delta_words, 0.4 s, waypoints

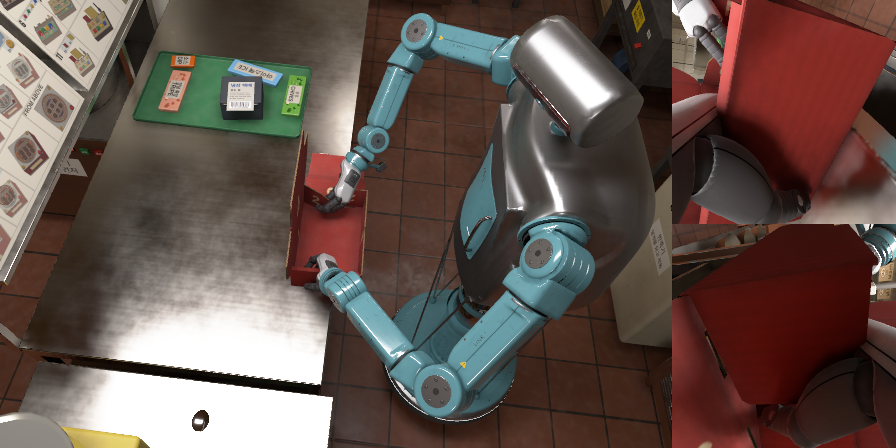R 21 1242 858, -65 75 -7, -9 -17 -98, 0, tips 15 41 123, 21 55 126, 4 53 124. L -11 1241 634, -53 84 5, -8 0 -100, 11, tips 15 -34 124, 21 -60 125, 4 -59 125. Base. Camera 2115, 4 84 54, 100 -4 0

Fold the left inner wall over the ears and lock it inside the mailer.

R right 4 down 5 away 3 tipright 1t500498500i500501500m500501500 L left 1 down 8 near 2 tipleft 1 close 11t500496499i500500500m500501500 B500500500
